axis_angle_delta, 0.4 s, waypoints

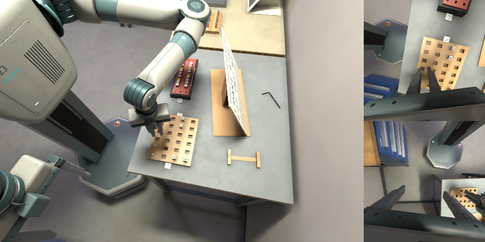R 393 -262 1073, 0 0 -100, 0 100 0, 128. L 446 43 867, 0 1 -100, 85 52 0, 20. Base. Camera 677 -181 1540, -21 40 -89, 93 37 -5

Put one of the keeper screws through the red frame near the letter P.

right position: 0.0 0.0 0.0
left position: 0.2 -4.4 -2.1; rotation: -0.10 -0.02 0.99 6.0
base: 0.0 0.0 0.0
